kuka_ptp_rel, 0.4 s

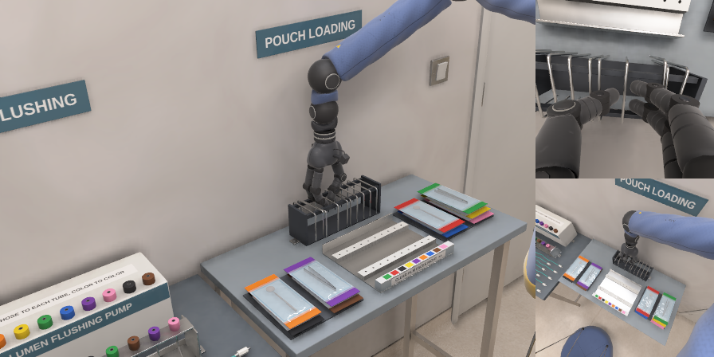R joints 101 34 -126 96 -59 6 76, 789 -245 105, -1 0 -100, 27 96 0, 14, tips 0 -19 176, 15 17 178, -15 17 178. Torso joints 856. Base. Camera 21 936 859, 57 -69 -44, -79 -61 -6

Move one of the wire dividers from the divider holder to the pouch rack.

PTP_REL {A1 -0.14, A2 0.00, A3 0.25, A4 -0.43, A5 -0.19, A6 0.30, A7 0.89}
GRIP(14.5)
